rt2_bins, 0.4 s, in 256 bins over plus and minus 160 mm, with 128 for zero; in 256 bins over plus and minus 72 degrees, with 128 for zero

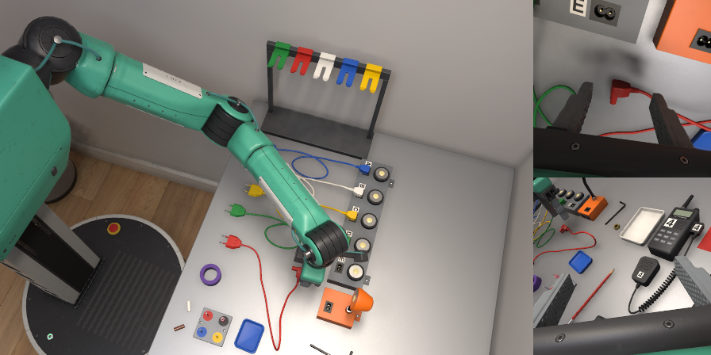R 611 -287 166, 45 76 -47, 74 -61 -27, 110. L 662 168 61, -13 0 -99, 15 -99 -2, 62. Camera 736 -194 1257, -19 41 -89, 92 39 -2

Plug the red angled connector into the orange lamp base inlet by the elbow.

0 128 128 128 128 128 128 0 128 128 116 123 154 132 151
